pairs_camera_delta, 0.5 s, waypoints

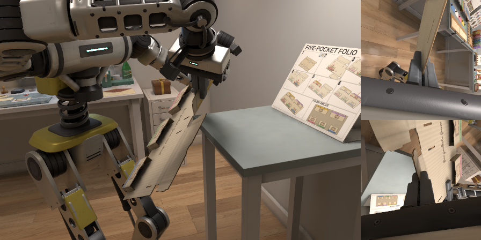R 45 -62 646, 9 59 80, -90 -29 32, 1. L 46 -86 812, -43 76 -50, -77 -59 -24, 1. Camera 1191, -6 -94 -33

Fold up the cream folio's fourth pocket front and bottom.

R: position x=-28 y=-19 z=-3 rotation rx=+1.5 ry=-2.9 rz=+1.9 grip=+19 | L: position x=+0 y=+0 z=+0 rotation rx=-9.1 ry=+16.5 rz=-10.8 grip=-1
